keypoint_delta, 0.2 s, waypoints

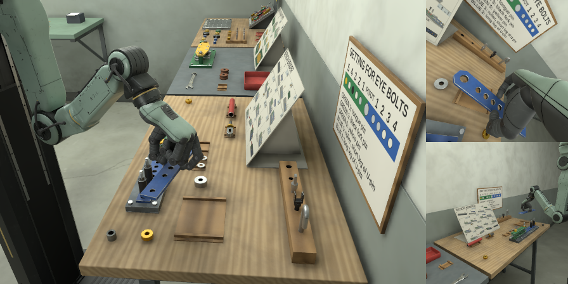R -102 474 690, -14 98 -16, 93 7 -37, 20, tips 22 28 131, 25 80 132, 8 54 76, -13 52 67. Base. Camera 626, -1 50 86, 100 1 0

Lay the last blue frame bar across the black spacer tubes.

R500499500513500495486498506t502522489i502478488m500500500r500500501 B483500520
